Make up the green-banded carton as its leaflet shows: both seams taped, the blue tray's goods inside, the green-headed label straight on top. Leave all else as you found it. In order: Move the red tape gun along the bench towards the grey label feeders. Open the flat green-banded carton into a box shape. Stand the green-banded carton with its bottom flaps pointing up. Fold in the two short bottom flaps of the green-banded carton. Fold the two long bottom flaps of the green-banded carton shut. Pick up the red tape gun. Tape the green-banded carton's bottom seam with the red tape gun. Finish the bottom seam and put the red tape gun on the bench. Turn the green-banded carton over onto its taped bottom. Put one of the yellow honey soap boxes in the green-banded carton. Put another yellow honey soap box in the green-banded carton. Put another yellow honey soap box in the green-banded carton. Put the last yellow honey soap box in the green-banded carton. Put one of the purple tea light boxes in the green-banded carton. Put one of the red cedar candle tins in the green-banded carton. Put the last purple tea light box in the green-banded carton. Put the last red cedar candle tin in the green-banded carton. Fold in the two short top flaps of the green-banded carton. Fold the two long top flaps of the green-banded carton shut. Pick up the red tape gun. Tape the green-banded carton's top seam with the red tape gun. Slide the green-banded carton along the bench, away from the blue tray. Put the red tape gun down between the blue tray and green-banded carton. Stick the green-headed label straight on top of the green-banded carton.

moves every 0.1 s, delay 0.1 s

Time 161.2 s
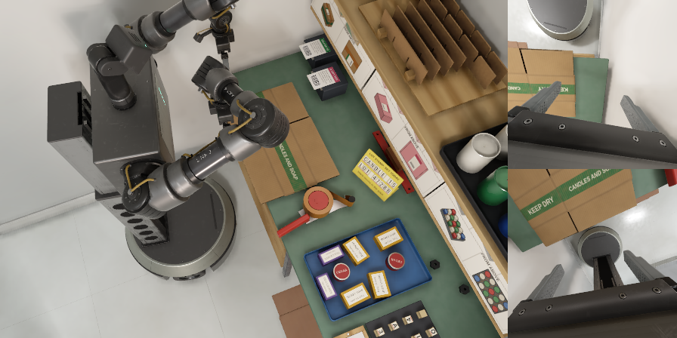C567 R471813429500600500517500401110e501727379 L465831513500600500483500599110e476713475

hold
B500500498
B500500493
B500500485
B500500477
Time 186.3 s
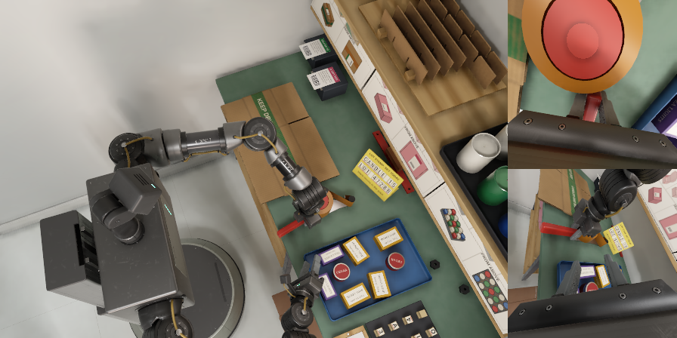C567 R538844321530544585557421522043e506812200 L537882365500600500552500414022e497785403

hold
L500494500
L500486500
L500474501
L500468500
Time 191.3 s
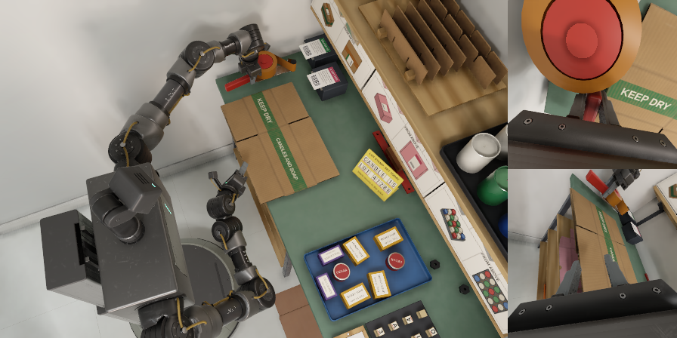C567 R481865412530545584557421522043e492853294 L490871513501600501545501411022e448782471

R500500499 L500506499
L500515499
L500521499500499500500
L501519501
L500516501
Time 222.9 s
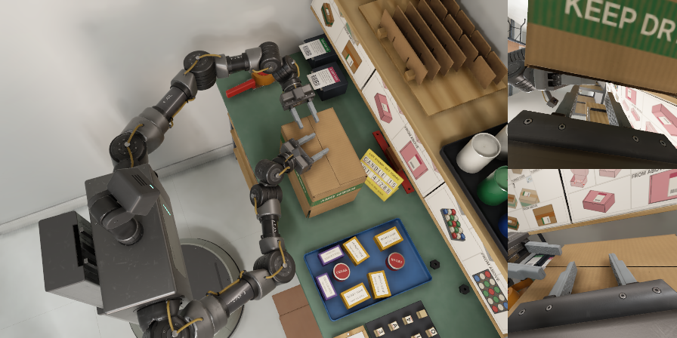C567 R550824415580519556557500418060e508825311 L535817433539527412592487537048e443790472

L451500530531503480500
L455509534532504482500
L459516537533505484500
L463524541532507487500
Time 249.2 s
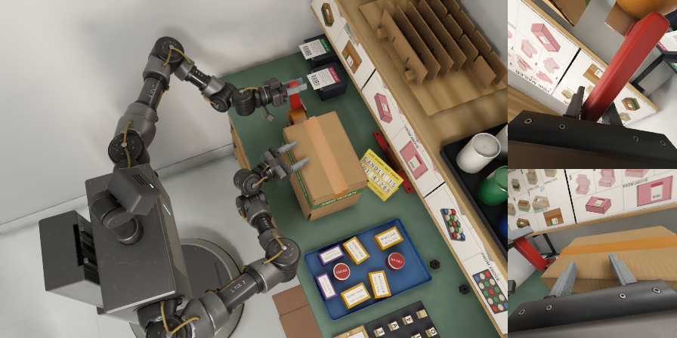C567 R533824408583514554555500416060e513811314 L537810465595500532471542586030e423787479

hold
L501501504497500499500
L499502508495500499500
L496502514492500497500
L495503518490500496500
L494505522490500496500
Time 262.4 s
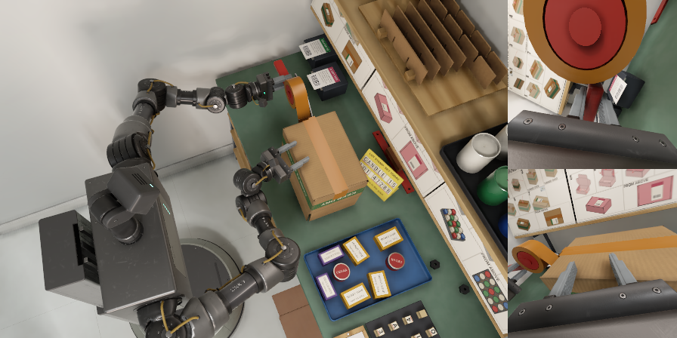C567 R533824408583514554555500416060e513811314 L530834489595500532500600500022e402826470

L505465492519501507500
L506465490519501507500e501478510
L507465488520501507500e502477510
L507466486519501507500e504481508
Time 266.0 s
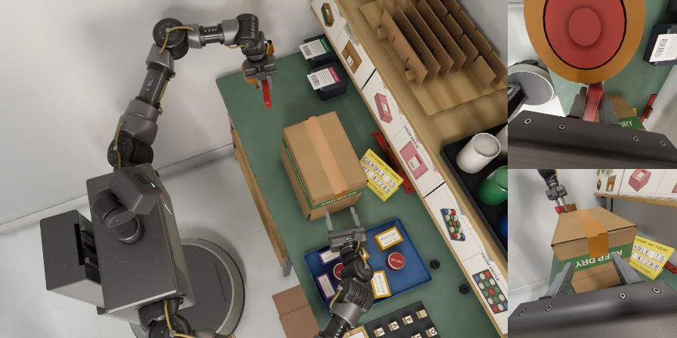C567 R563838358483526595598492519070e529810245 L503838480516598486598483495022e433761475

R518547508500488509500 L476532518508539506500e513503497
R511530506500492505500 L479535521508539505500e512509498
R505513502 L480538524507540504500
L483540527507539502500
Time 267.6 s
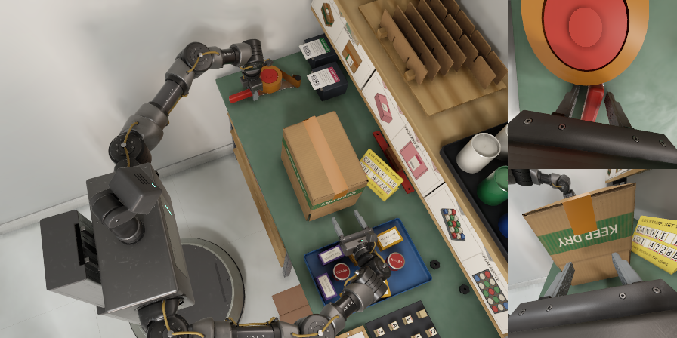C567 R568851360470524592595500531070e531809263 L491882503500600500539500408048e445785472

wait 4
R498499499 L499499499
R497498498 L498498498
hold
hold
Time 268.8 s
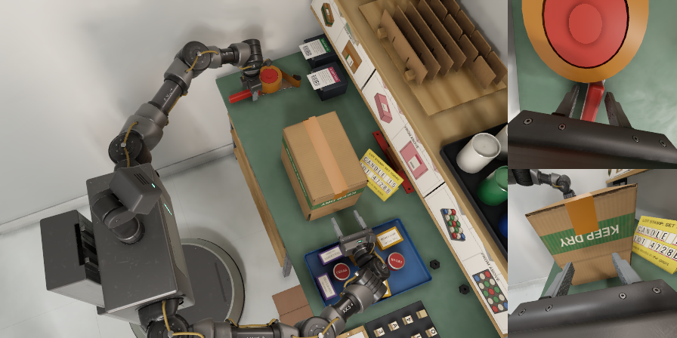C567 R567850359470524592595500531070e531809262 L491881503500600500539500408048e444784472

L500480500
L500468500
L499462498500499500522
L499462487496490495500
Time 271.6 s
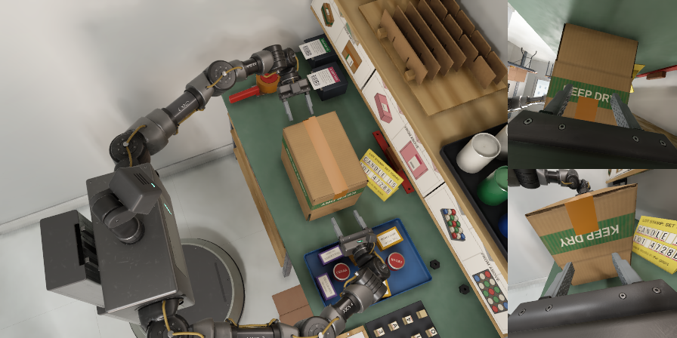C567 R567850359470524592595500531070e531809262 L537845452527544414595500531070e465791458

hold
hold
hold
hold
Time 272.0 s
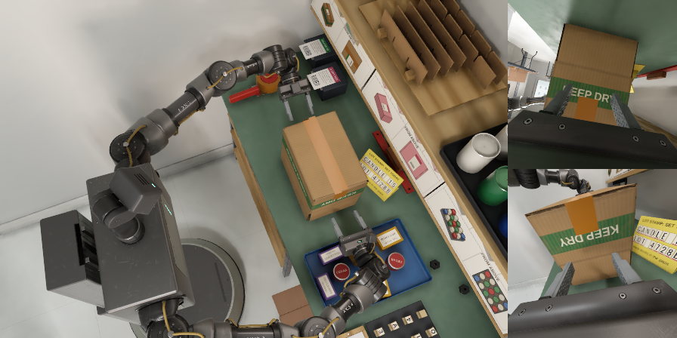C567 R567850359470524592595500531070e531809262 L537845452527544415595500531070e465791458

L499500501
hold
hold
hold
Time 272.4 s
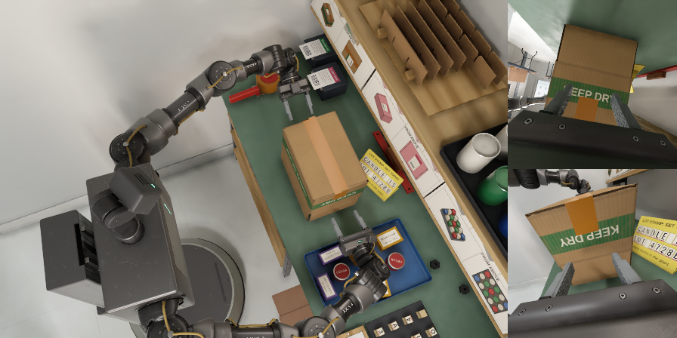C567 R567850359470524592595500531070e531809262 L537845452527544415595500531070e465792458

R494504510499501500500 L504512492500501500500
R488507519499502500500 L508523484
R486507524 L509523479500502500500
R492503520 L508510482
R494500517 L506501484
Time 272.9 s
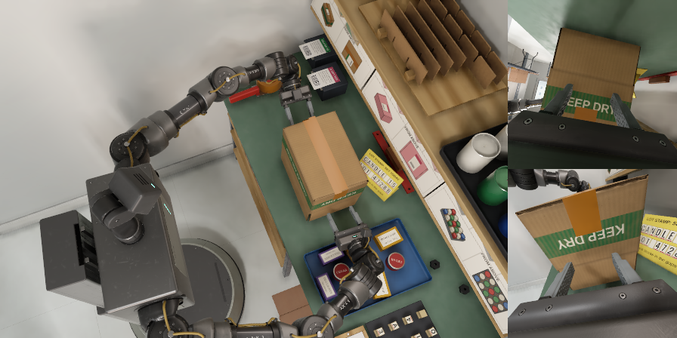C567 R564852367471525593596500529070e530811265 L540852446526544414596500529070e467796455

R494499514 L504498486
R496499511 L503499488
R497499509 L503498491
R498493506 L502494494
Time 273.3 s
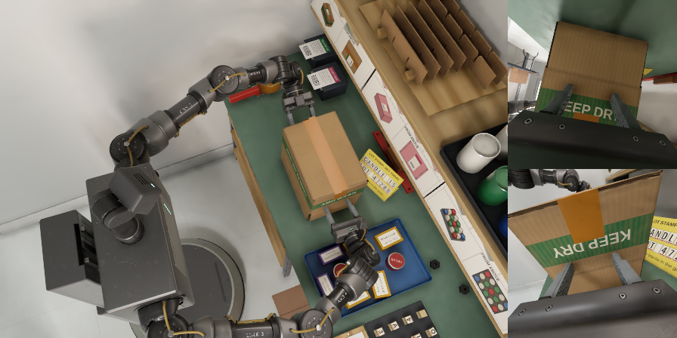C567 R562852371472525593596500529070e529812268 L541852441526544414596500529070e467794456

R499487503500501499500 L502487497500500499500
R498483502502500493500 L501484497502500494500
R498484502503500486500 L501485496505500488500
R498484503504500480500 L500485497508500481500
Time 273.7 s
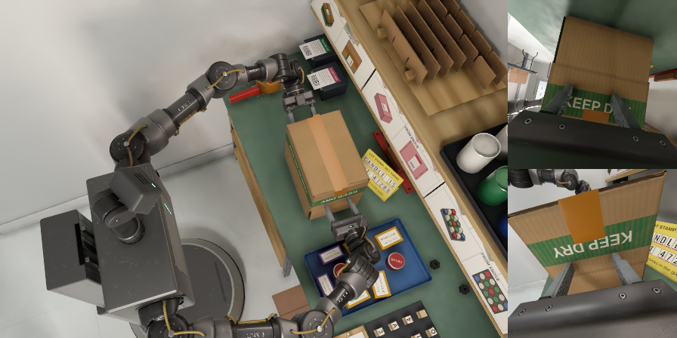C567 R562848371473525593596495529070e530810264 L541848441528544415596496529070e462790460

R498483504505500476500 L500484497509500477500
R498484503507500473500 L500485497509500473500
R497486503508500471500 L499487496508500471500
R498490503510500469500 L499490495507501469500
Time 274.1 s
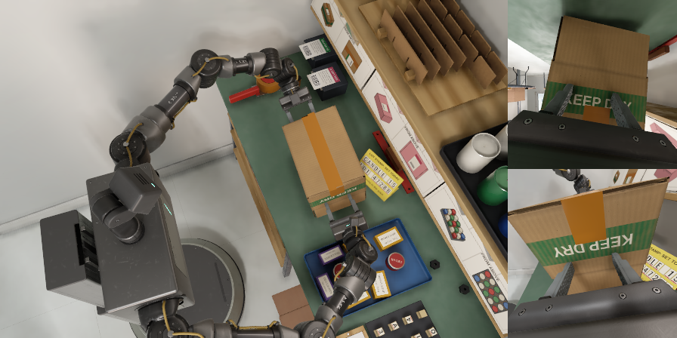C567 R562842371483527595588460527070e531808257 L541842441544541420588460527070e448790470

R498492503511499468500 L499492496507502467500
R497496503512498468500 L498497495506504465500
R497500503513497467500 L498501495506506463500
R497503503515496466500 L497504494506507463500
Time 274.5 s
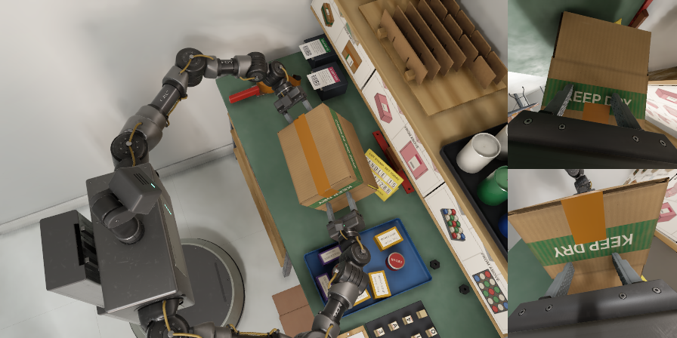C567 R562841371491521597567429522070e530811252 L540840441554528421567429521070e438799473

R497504504516494465500 L498504495507508462500
R497504504516493465500 L497504494509509462500
R497504504516491464500 L497504495510510462500
R497504504515490464500 L497505494512510463500
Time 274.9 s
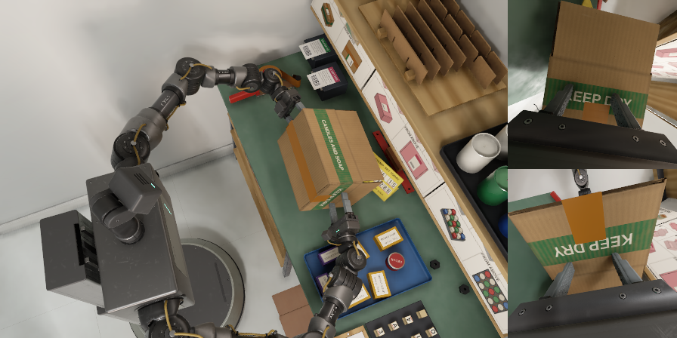C567 R562842372490507599527404509070e528816254 L538842441555508417527404509070e439809470

R497504504515489463500 L497505494514510463500
R497504504513488463500 L497505494515509464500
R497504504512488463500 L497504494517509465500
R497503505511488463500 L497504494518509466500
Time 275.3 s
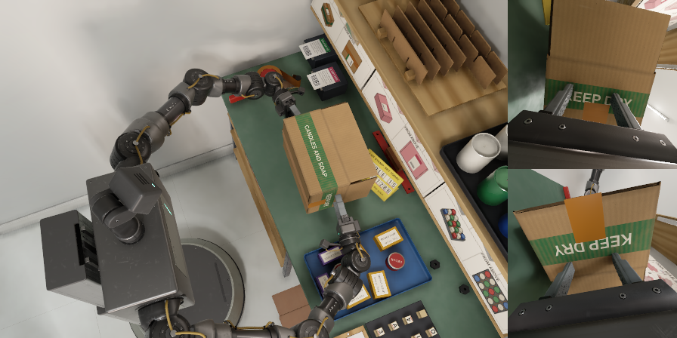C567 R562844372477498597479402493069e527818264 L537844440545497411479402493070e446816464

R497504505510488463500 L497504495519509467500
R497504504508489463500 L498505495520508468500
R497504503507490463500 L498505495522507469500
R497506503506491464500 L499507496522506471500
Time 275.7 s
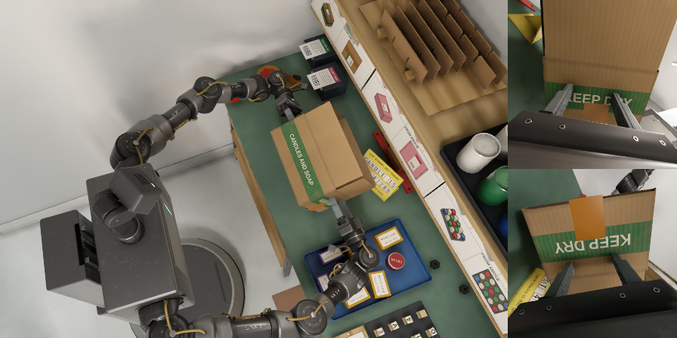C567 R561846372462503592435428475069e527816275 L535845440534503406435428475070e453817459

R497508503506493465500 L499509496521505472500e511500493
R498510503505494466500 L499511497520504473500e509502494
R498512503505495467500e500494509 L500513497520503474500
R498515503505497470500e499498507 L500516497519501476500
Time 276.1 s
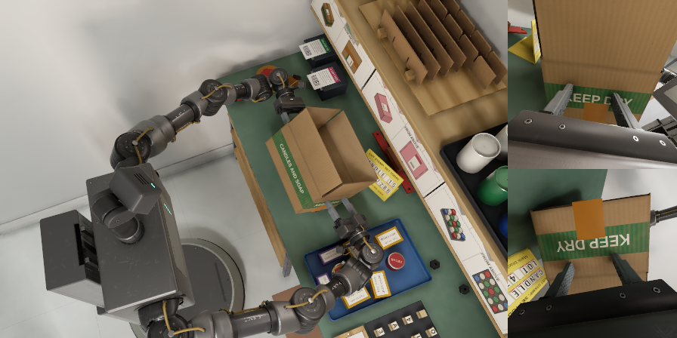C567 R561849372458514590415459467070e527814280 L534849439531513406415459467070e456817457

R498517503506498472500e499501504 L500519497517501478500
R498518502505498476500 L501520497515500480500
R498516503504499480500 L502517497512500484500
R498515502502499488500 L502515497507500490500
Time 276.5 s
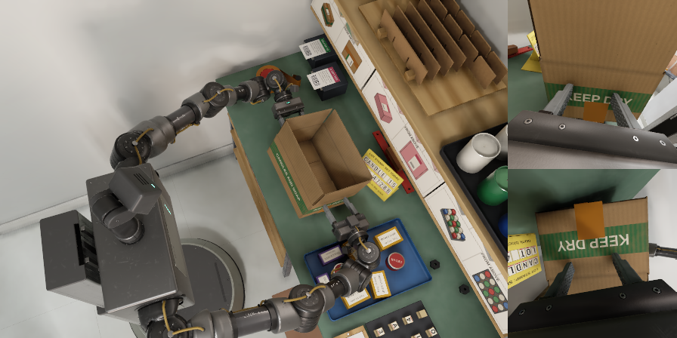C567 R561855372462523590407492463070e527815281 L534855439535522409407493463070e456820455

R498512502501500495500 L502512498503500496500
R499509499500500499500 L500509501
R502505493 L498504507
R508498482 L492498518
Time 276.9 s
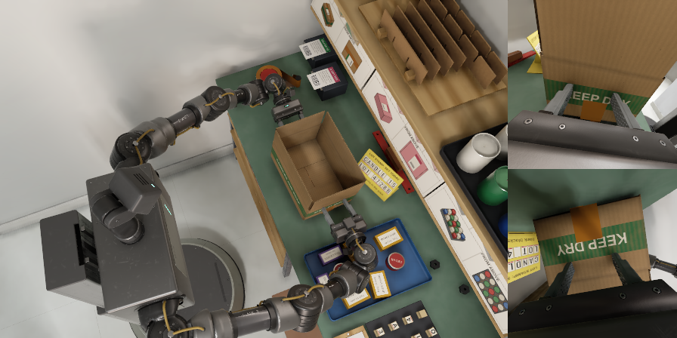C567 R561859371464525590407500463070e526816281 L534859440536524410407500463070e457822454

R512493473 L488493526
R510492478 L490493522
L495497510
hold
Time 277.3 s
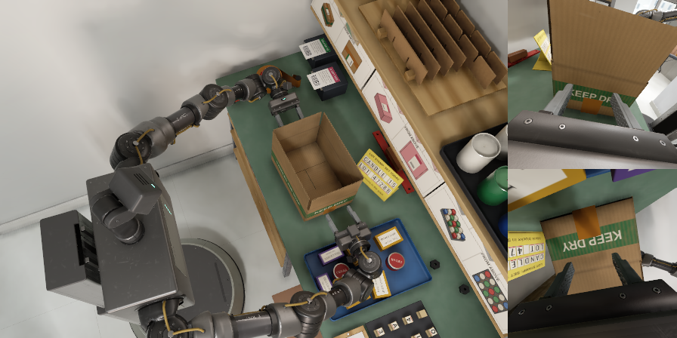C567 R564857364464525590407500463070e528815276 L531857448536524410407500463070e455821456

hold
hold
R500500499
hold
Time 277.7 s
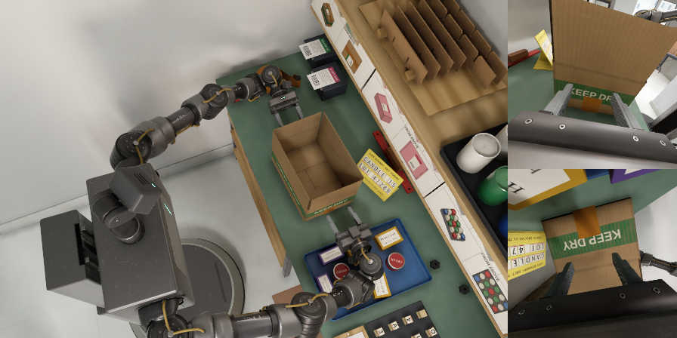C567 R564857364464525590407500463070e528815276 L530857448536524410407500463070e455821456

hold
hold
L501500500
hold
hold
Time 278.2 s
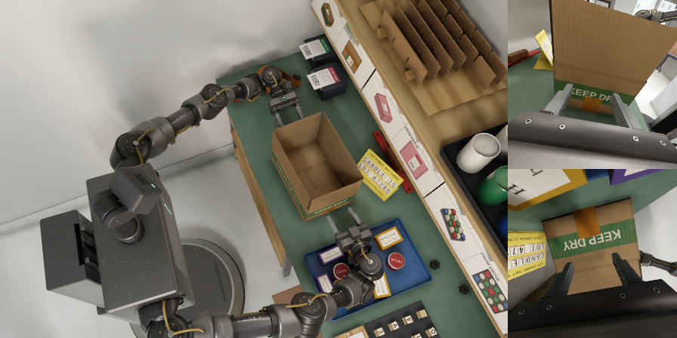C567 R564857364464525590407500463070e527815276 L531857448536524410407500463070e456821455

hold
R501489496 L499493498
R502479490499500500540 L498486496
R500477473493501499500 L497480496
R495484456487502498500e521427454 L497481496
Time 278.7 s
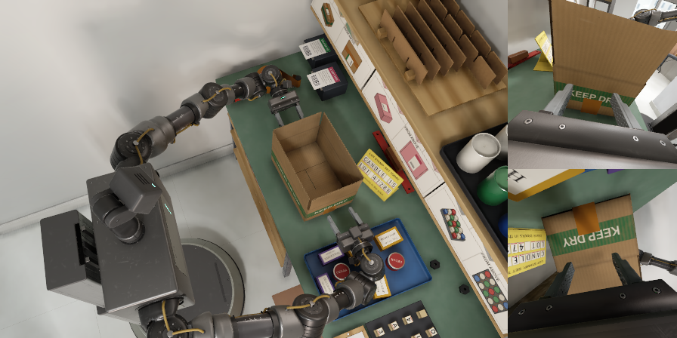C567 R565852360464527589407499463070e531806270 L530853447536524410407500463070e454818458

R493489442482504497500e516413445 L497487497
R492491437480504497500e507418447
R491491437480504496500e498427451 L499499499
R491491438480504496500e492438454
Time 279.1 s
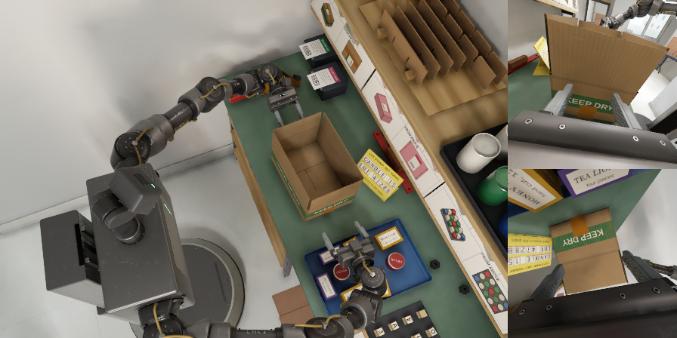C567 R561848338471549582405494470110e534776250 L530850446536524410407500463070e453816460

R491491440480504496500e487446457
R492491438480504497500e484454459
R492490438480504496500e481458461
R492490438480505496500e480464463
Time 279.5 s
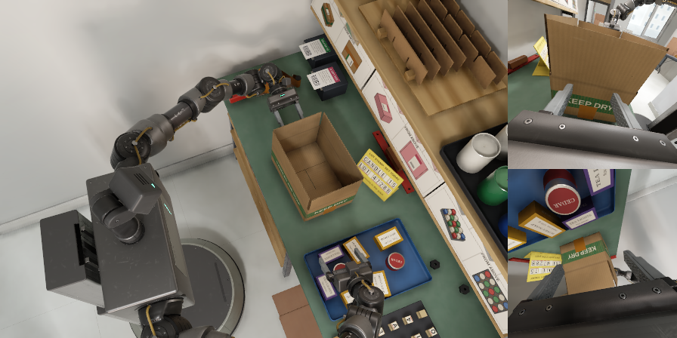C567 R558845319477566571403492477110e528758234 L530850446536524410407500463070e453816460

R492489439480505496500e478468464
R492490438480505496500e477473465
R492489438480505495500e477479467
R492489438481506495500e477485466
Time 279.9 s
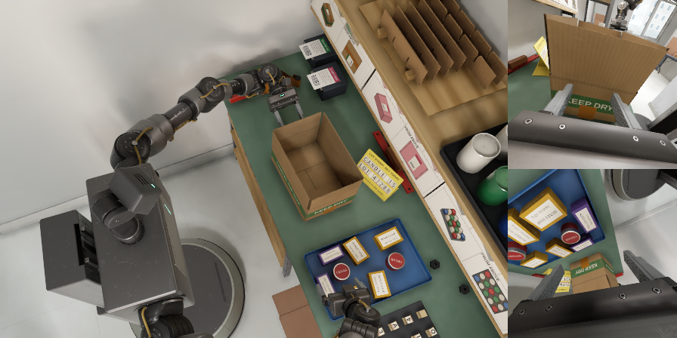C567 R554841296485583555401492486110e519748220 L530850446536524410407500463070e453816460

R492488437481506495500e478492466
R493488437481507495500e479498466
R493488437481507494500e480503468
R494489441482506494500e482506471
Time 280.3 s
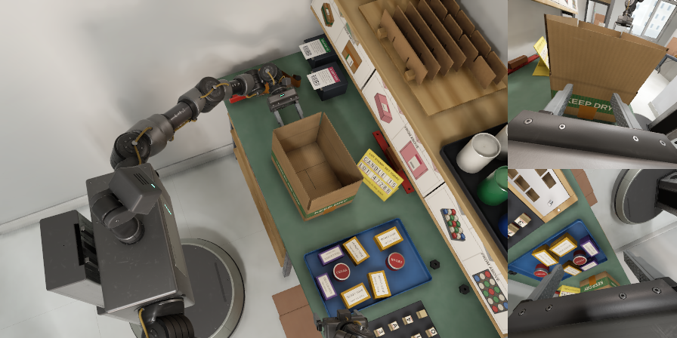C567 R551837273495594534400496497110e510747207 L530850446536524410407500463070e453816460

R495492460487504496500e489505483
R498496481
hold
hold
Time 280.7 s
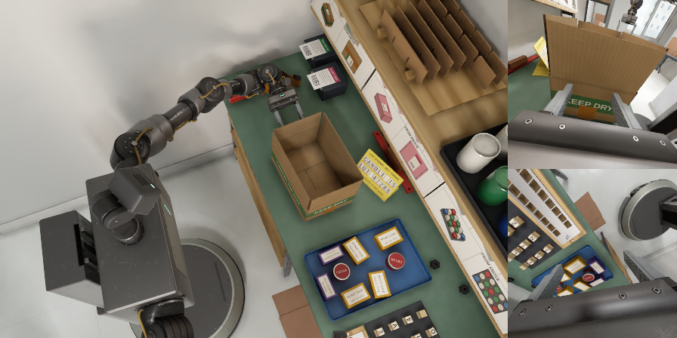C567 R549834259501598521400500502110e507748202 L530850446536524410407500463070e453816460

hold
L500500499
R500500501 L500500498 B502500503
R501500503500499500500 L499500496 B504500506
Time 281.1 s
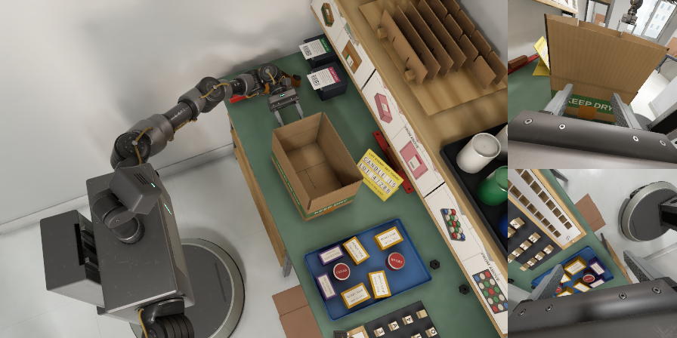C567 R549834260500598521400500502110e507748203 L530850446536524410407500463070e453816460

R502500506 L499500496500501500500 B505500509
R503500508500498500500 L498501494 B507500511
R502499508 L498500490500502500500 B509500514
R502499507 L499500487500502500500 B510500516
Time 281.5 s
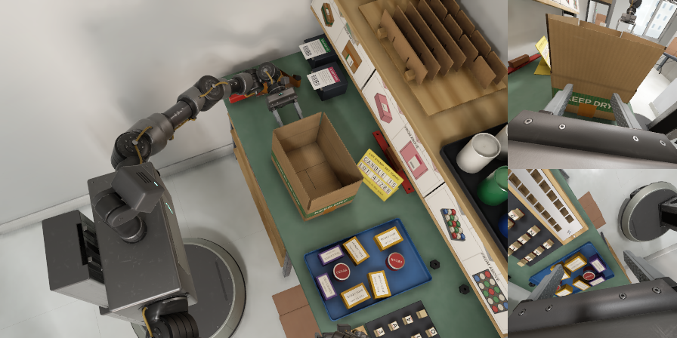C567 R554834268499598521400500497110e515748209 L528850448538524411408500461070e451816462

R503500506500499500500 L501500485500503500500 B511500518
R502500506 L502500482500503500500 B513500520
R502500506500498500500 L502500480500504500500 B514500522
R501500506 L503500478500504500500 B515500523
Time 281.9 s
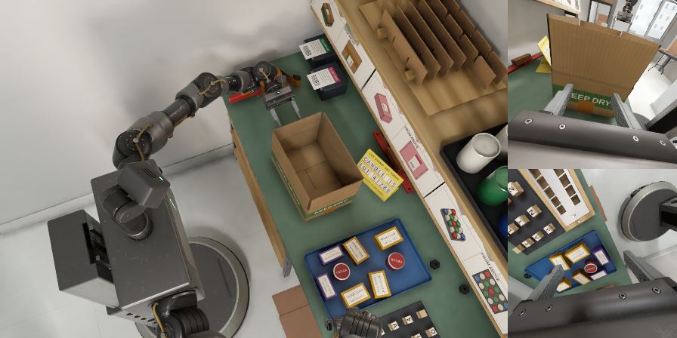C567 R562834280498598521401500490110e527747219 L526850450539524411409500459070e450815465

R501501504 L504500477500504500500 B516500524
R500500503 L506499475500505500500 B516500524
R501500502 L507499474500505500500 B516500525
L507500473499505500500 B516500525
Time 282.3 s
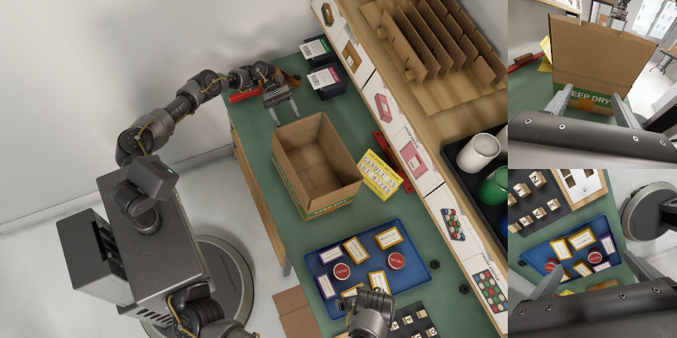C567 R570835292497598521401500483110e540747230 L525850451540525412409500459070e451815468

R500500501 L507500474499505500500 B516500525
L508500474500505500500e513491497 B515500524
R500500499 L508499475500505500500e513485499 B514500522
R499499497 L508499475500505500500e513484499 B513500520
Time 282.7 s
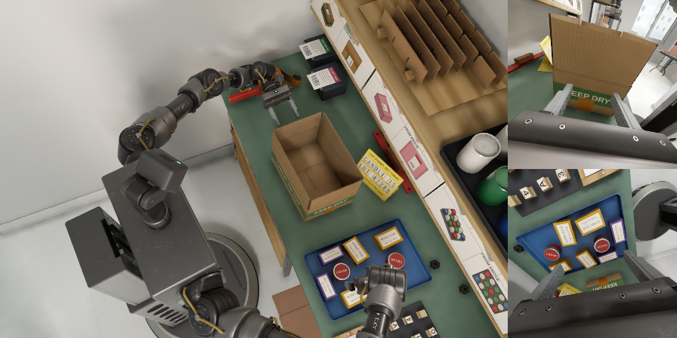C567 R578835306495598520403500476110e552747242 L525851451541524412409500458070e452812471

R499499495 L509499476500505500500e513490497 B512500519
R499500495500501500500 L509500479500505500500e514492495 B510500517
R499500495 L509500481500504500500 B509500514
R499500494500501500500 L508500483500504500500 B508500511
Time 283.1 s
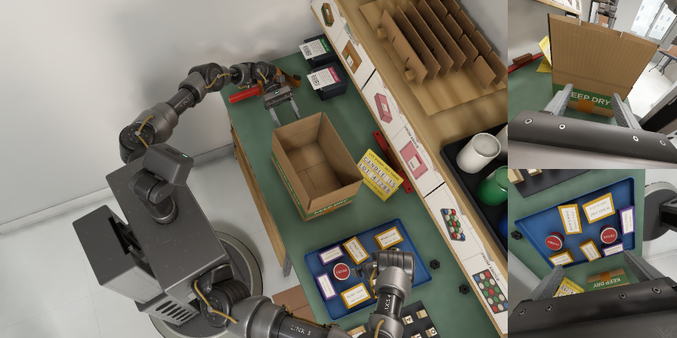C567 R583835316494598520404500472110e559747249 L526850449539524411409500459070e453809472

R499500493500501500500 L508499485500504500500 B506500509
R500500492 L508499488 B504500506
R499499492500502500500 L507499491500502500500 B502500503
R499499492 L506499493e507507494
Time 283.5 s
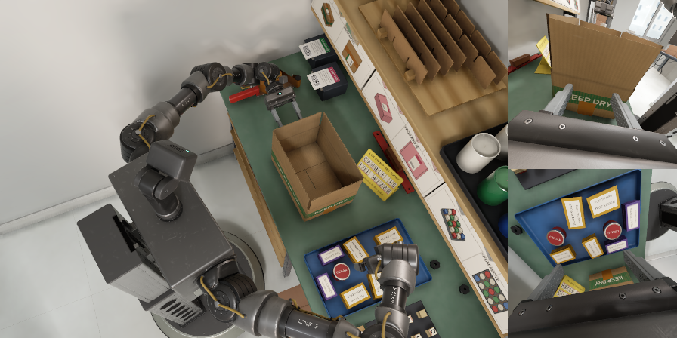C567 R585834317494598520404500471110e561748250 L529850447538524410408500461070e456809472

R499500492 L505500495500501500500
R500500494500501500500 L504501496500501500500e505510493
R500499497 L503500498
hold
